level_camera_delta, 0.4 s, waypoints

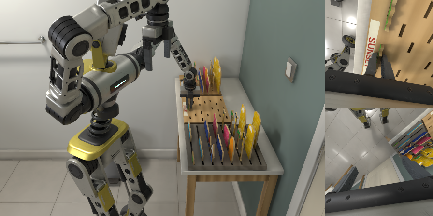R -17 369 874, 0 100 0, 48 0 88, 110. L 147 886 1410, 0 100 0, 100 0 -1, 13. Base. Camera 927, -1 54 84, 100 1 0

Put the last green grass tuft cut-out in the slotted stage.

R501500500 L500494500500499500507 B500500500
